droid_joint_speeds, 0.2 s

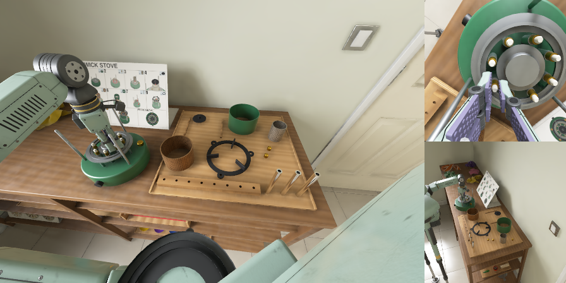R joints -64 104 75 100 73 102 44, 698 97 130, 0 0 -100, 99 10 0, 10. Torso joints 607. Base. Head -28 46. Camera 227 -38 508, 61 -33 -72, -47 -88 0

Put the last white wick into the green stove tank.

[0.00, 0.00, 0.00, 0.00, 0.00, 0.00, 0.00, 0.83, 0.000, 0.000, 0.000, 0.00, 0.00, 0.00]
